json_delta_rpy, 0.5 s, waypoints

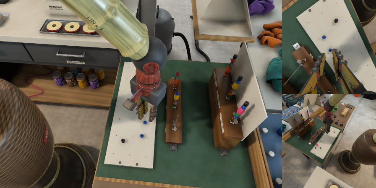R 585 -38 64, 0 0 -100, -72 70 0, 22. Camera 514 -365 665, 9 57 -82, 99 -16 -1

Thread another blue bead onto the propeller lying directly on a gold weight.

{"arm": {"position": {"x": -6.4, "y": 0.5, "z": -2.6}, "rotation": {"roll": -0.1, "pitch": 0.0, "yaw": -6.1}}}
